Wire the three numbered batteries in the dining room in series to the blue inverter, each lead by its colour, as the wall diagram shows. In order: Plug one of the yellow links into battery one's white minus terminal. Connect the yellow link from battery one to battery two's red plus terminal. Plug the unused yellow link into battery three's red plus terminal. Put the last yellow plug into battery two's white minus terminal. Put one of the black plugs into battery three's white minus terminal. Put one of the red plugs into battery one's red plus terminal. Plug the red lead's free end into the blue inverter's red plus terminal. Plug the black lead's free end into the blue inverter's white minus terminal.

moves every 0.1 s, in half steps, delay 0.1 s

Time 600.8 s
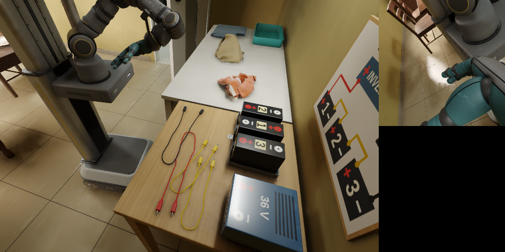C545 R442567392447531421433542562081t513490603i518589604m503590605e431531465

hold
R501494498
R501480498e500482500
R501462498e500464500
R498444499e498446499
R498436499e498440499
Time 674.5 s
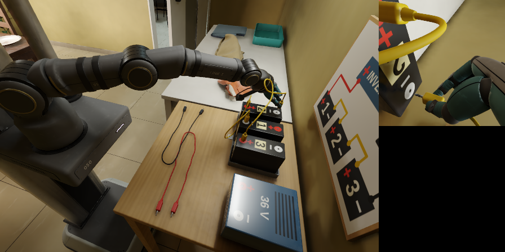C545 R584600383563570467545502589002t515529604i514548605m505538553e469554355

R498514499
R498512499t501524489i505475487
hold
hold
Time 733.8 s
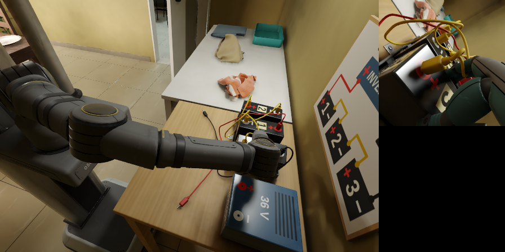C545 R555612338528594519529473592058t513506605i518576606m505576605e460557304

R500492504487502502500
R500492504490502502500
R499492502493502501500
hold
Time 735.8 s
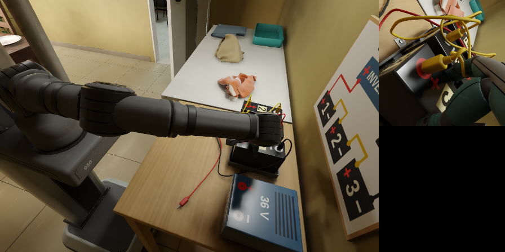C545 R556613343521598496530497595058t514506605i518576605m505577605e464550312

hold
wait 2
Rt504552480i499466494m499477495
Rt502541490i499475498m499481497
Rt500512502i499494502m499497500
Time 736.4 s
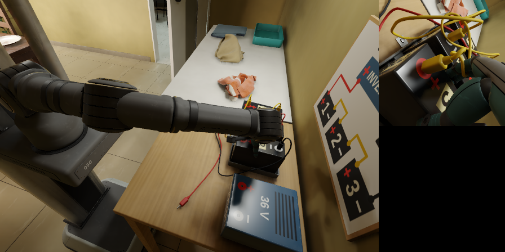C545 R556613343520598494530500595058t514506605i518576605m504577605e465550314

Rt499490500i499507500m499507500
Rt499487499i500509499m499509499
Rt499486498i500508499m499509499
Rt500492499i500506499m500507500
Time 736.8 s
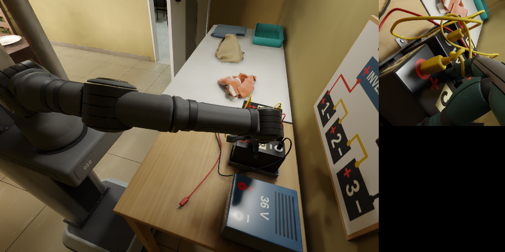C545 R556613343521598493530500595074t513497605i518584605m503583605e465550314

Rt500498500m500503500
Rm500499500
Ri499499500
Rt500501500
Ri500498500
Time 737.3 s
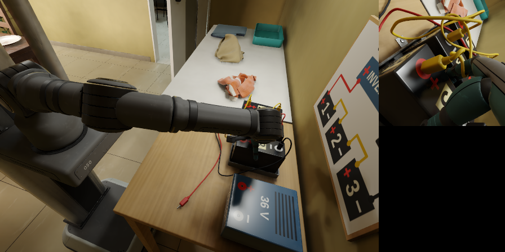C545 R556613343520598494530500595081t513493604i517587605m503586605e465550314

R500496500i500499500
R500492500m501499500
R500486500i500499500
R498480499i500499501
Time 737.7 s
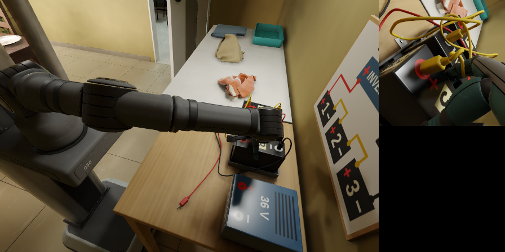C545 R556612343520598494530500595080t513493604i517586605m503586605e465550314

R498474499m500499501
R498470499i501499501
R498468499
R501468498
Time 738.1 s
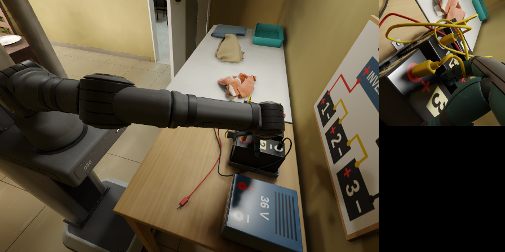C545 R556608343520598494530500595079t513493604i518585606m504585606e465548314

R501470498
Ri500501499m500501499
hold
R498496499
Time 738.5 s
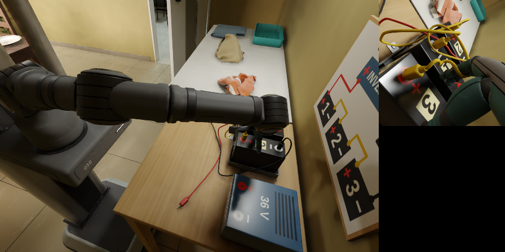C545 R556604343520598494530500595079t513493604i518584606m504585605e464546314

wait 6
R499500497
hold
hold
Rm500488500
Rm500479501
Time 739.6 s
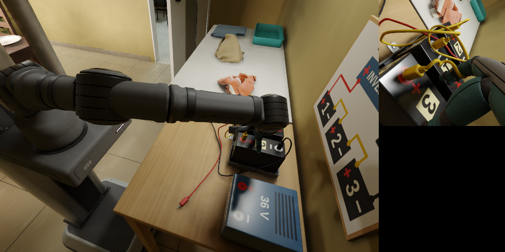C545 R556604343521598494530500595078t513493604i518582606m504586605e464545314

Rm499484503
Rm500477495
Rm500478493
Rm501478492
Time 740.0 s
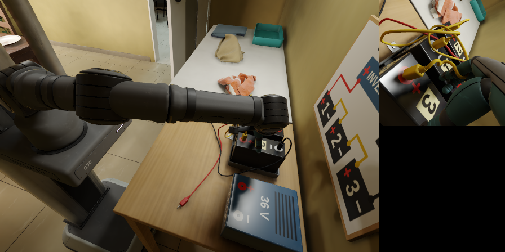C545 R556604343521598494530500595068t513493604i518582606m503566606e464545314

Rm501481489
Rm501482487
Rm500484486
Rm500487485
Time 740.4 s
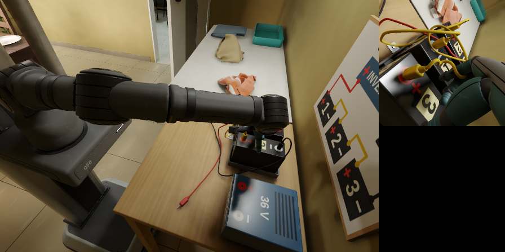C545 R556604343521598494530500595055t513493604i518582607m504540593e464545314

Rm501492487
Rm500496489
Rm500499491
Rm500501492
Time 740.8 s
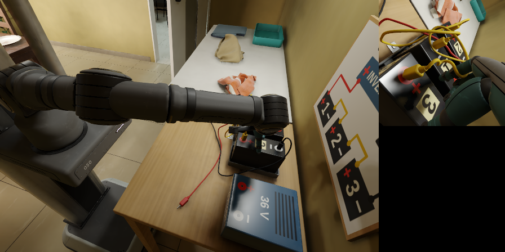C545 R556604343521598494530500595049t513493604i518582606m505527576e464545314

R500496500
R497490501
R496482503
R494474503
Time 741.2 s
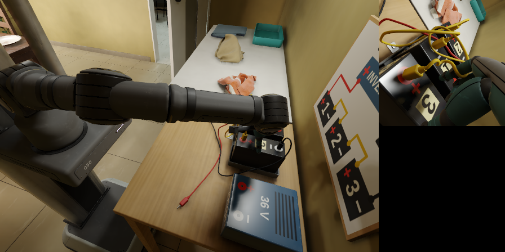C545 R556604343520598494530500595050t513493604i518582606m505528569e464545314

R494470503
R494468503
R495468502
R494468503
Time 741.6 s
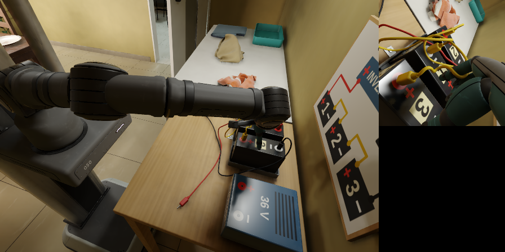C545 R555600344521598493530500595050t513493604i518582606m505528569e463542314

R494468503
R494466503
R494466503
R492466502
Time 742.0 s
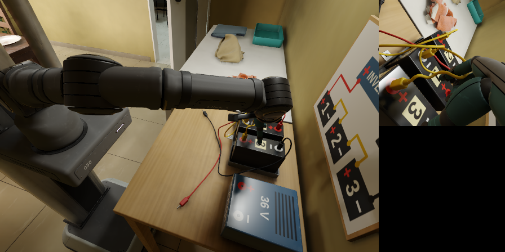C545 R554595344521598493530500595050t513493604i518582606m505528569e462539313

R492468502
R492466502
R493468501
R493474501
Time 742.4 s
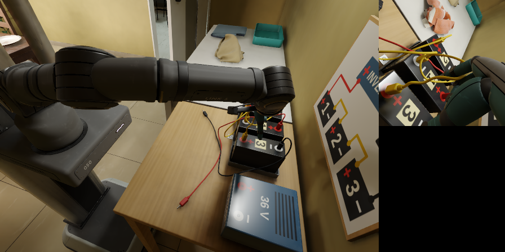C545 R553589345521598493530500595049t513493604i518582606m505528569e461535313

R496482500
hold
hold
R498498499
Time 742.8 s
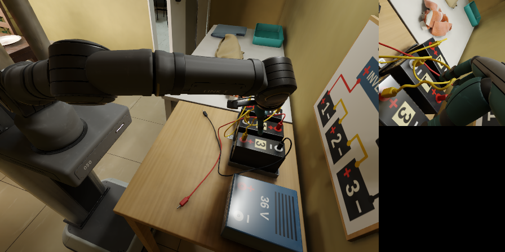C545 R552586345521598494530500595050t513493604i518582606m505528569e460534313

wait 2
R498490499
R498480499
R496468500
R496458500
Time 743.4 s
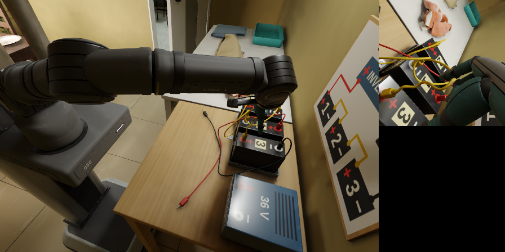C545 R552585345520598494530500595050t513493604i518582606m505528569e460534313

R493454501
R492452502
R487454502
R485454503
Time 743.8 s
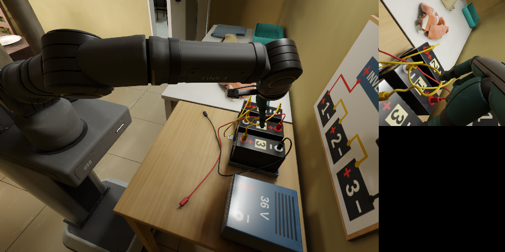C545 R551579346521598493530500595050t513493604i518582606m505528569e459531314

R483456502
R482456504
R485462503
R487470502
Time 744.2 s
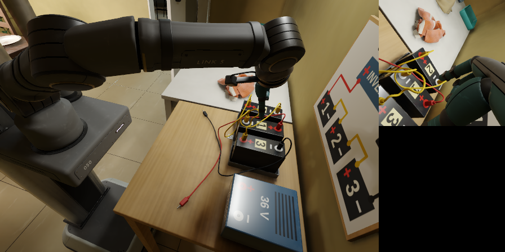C545 R549571346521598494530500595050t513493604i518582606m505528569e456527314

R493480501
hold
hold
hold
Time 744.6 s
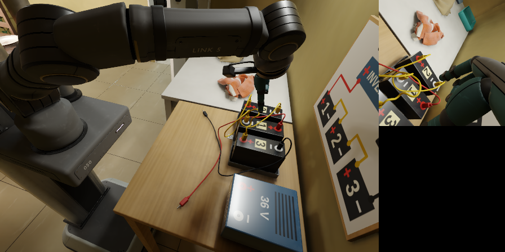C545 R547567347521598493530500595050t513493604i518582606m505528569e455525314

hold
Ri499503499
Rt500499500i498504499m500501499
Rt500498500i497505498m500503499
Rt500497500i496506498m500506495
Rt500498499m500507494
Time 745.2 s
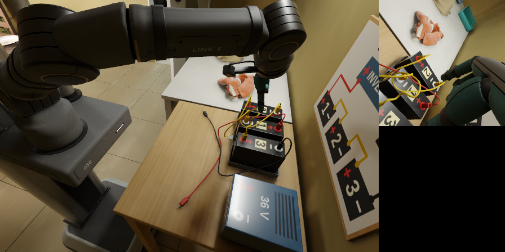C545 R547567347521598494530500595053t512491604i516585606m505530568e455525314

hold
hold
Rt500499500
hold
R489498492500502500500t500511501i499495501
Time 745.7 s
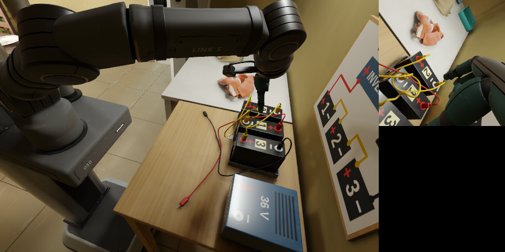C545 R547567347521598494530500595060t513490603i513588604m505536562e455525314

R470498480498504499500t500516501i499489501
R445498464496510498500t500513501i499489501
R419498448494514499500t500511500i500488500
R403498439492524498500t500512500i500488500e388424463
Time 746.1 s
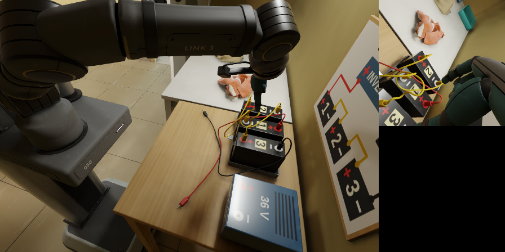C545 R542567343521597492533501595041t513503605i512578605m505536562e447518309

R400500438488536498500t500513500i500488500e378416487
R408504442481550497500t500506500i500492500
R428508453479558498500t501510499i501489499m500500499
R445512462477564497500t500498500i500498500m500501500
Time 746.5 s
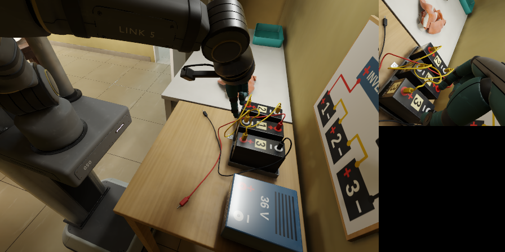C545 R527567333520596480552507585023t512515605i512565605m505536562e428504311

R461512470475566496500t500502500i500498500
R471514473475568496500t501514497i502484497m500500499
R476518476476568494500t500501500i500499500m500500501
R478526477476568494500
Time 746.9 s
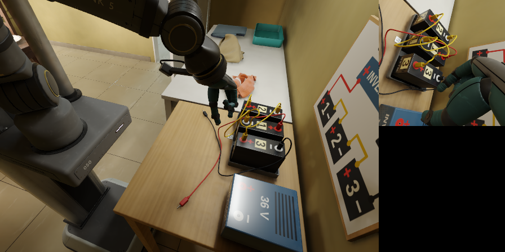C545 R520569329512592463576515563017t513518604i513560605m505537562e422497323

R480536478476566494500m500500501
R480548478474568493500
R483560477475568491500
R484574475475568491500
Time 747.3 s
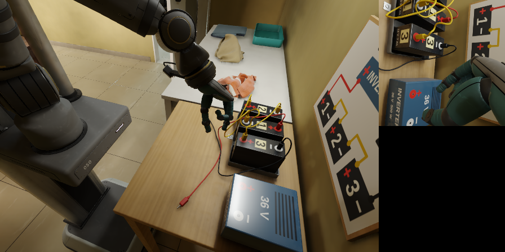C545 R516574325498586449594519529019t513518604i513561605m505536563e422496333

R485586476475568491500
R485596476473568490500
R485604476473568490500
R484612475472568492500e616576498
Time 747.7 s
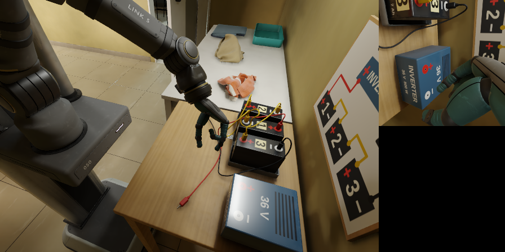C545 R512587321480579442598517489019t513517604i513561605m505536563e433500332

R482616475474568493500
R479618471474566493500
R474618468477562492500
R470606466479554493500
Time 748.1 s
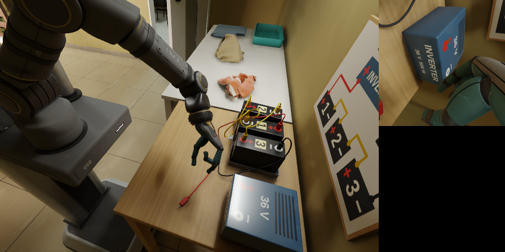C545 R509605317460571442587509451019t513517604i513561605m505536563e452513333

R472586467484540496500
R477556474490524497500
hold
hold
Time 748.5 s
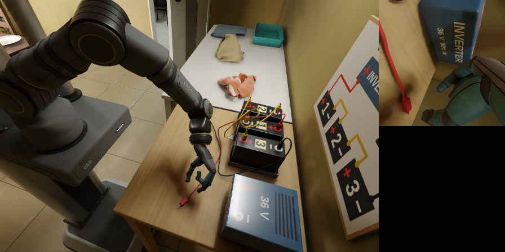C545 R504621312448567447572500430019t513517604i513561605m505536563e462527334

R497502496
hold
hold
R489520487t500503500i500498500
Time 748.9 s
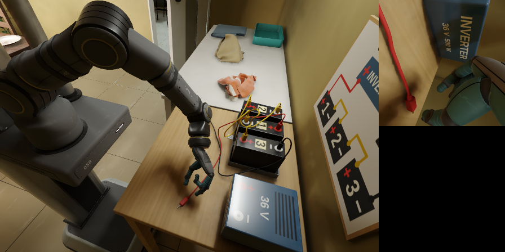C545 R503622311447567447570500429019t513517604i513561605m505536563e463527334

R478540477t500505500i500496500
R475552471t500505500i500496500
R476548473500498500500t500505500i500496500e508522484
R482536479t500504500i500495500
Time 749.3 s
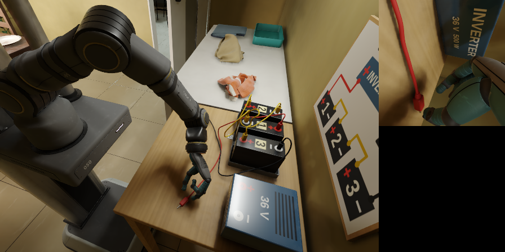C545 R501627309447567447571500429014t513521604i513559605m505536563e464529333

R485526485t500504500
Rt500504500i500495500
Rt500504500i500495500
Rt500504500i500495500
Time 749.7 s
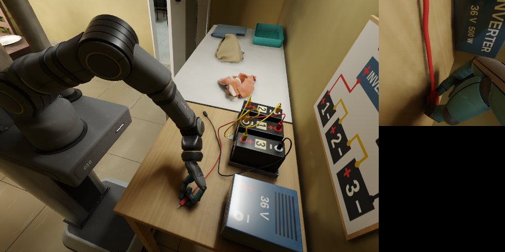C545 R498632306448567447571500430007t513525604i513554605m505536563e464532331

Rt500504500i500495500
Rt500501500i500499500
Rt501504498i501495498m500500499
R499500497t501509497i502491497m500500497
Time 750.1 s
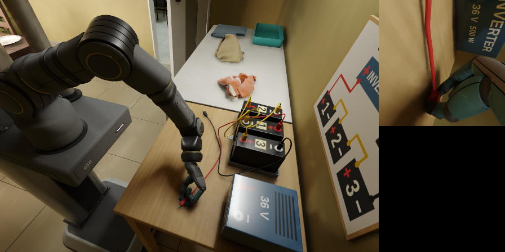C545 R498632306448567447571500430003t513528605i513551606m505536563e464532331

Ri502490497
Rt500506498i500495498
R501496498503500499500t501507498i501493498m500500497
R499476497506500497500t501511496i501489496
